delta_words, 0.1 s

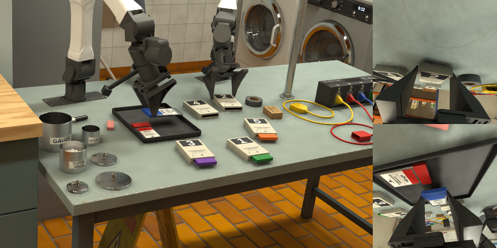R -42 662 1679, 41 89 21, -48 1 88, 53. L 191 696 1949, 17 82 -55, 96 0 30, 75. Camera 714, 4 38 92, 100 -10 0

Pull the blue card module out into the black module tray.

R tipaway 0 close 10 L near 4 tipnear 1 open 1
